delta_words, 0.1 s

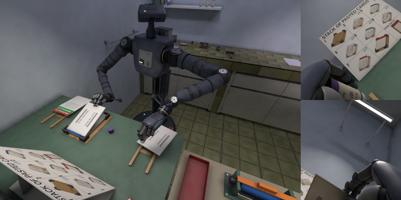R -354 604 721, -23 9 -97, 0 -100 -9, 0, tips 15 40 124, 24 53 125, 6 51 125, -10 43 56, -22 42 51. L -27 562 438, -31 90 -31, 64 44 64, 23, tips 15 -28 124, 24 -65 125, 6 -66 125, -10 -43 56, -22 -42 51. Base. Camera 1506, 0 61 79, 100 -1 0

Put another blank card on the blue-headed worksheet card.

R down 10 tipnear 2 ccw 1 tipleft 2 open 1t499516494i498492496m499490494r500500500l501500500 L right 0 close 15t501485496i499506499m500506498r500500500l500500500
